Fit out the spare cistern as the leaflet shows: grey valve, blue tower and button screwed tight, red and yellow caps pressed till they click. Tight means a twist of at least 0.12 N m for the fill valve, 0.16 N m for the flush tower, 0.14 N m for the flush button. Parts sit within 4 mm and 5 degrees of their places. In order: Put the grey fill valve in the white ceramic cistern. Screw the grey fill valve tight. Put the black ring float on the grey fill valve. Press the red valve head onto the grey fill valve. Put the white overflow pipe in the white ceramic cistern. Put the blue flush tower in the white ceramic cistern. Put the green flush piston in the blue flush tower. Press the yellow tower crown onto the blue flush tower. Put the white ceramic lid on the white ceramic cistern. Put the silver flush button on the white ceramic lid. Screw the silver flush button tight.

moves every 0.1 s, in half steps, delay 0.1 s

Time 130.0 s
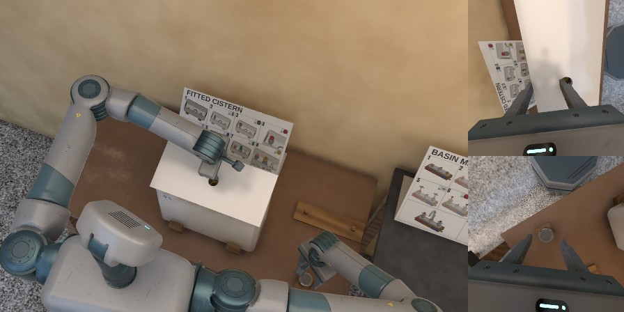C559 R575890374499600500447500585073e614780311 L499831441510595531466532412068e412758449

L499526504472500511500e508534502
L499526502470500512500e510534501
L499524502470500512500e513532499
L498522499470498510500e517534499
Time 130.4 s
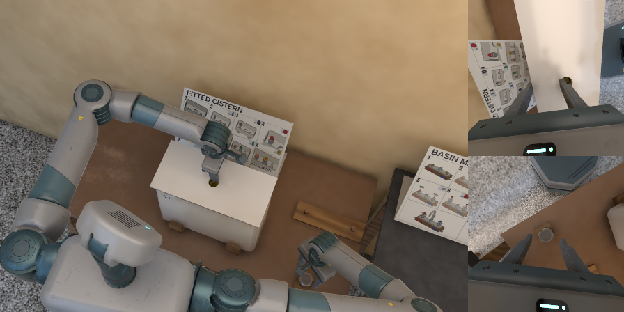C559 R575890374499600500447500585073e614780311 L500837443505598517465518408068e413764449

L498516499474498509500e515528498
L497512497479498509500e513524498
L499510498481498507500e511520497
L499508498484500506500e511518497
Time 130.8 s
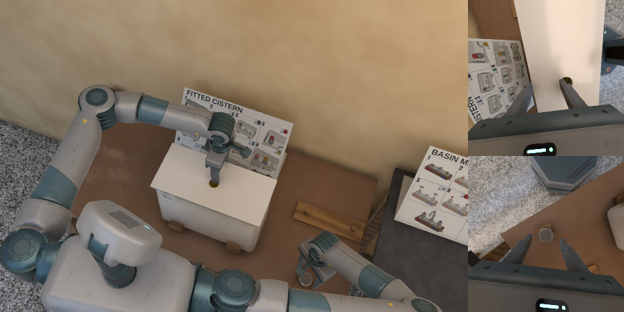C559 R575890374499600500447500585073e614780311 L500842443500600504465504407068e414769449

L498508499486500504500e513520498
L498506499486500504500e511518497
hold
hold
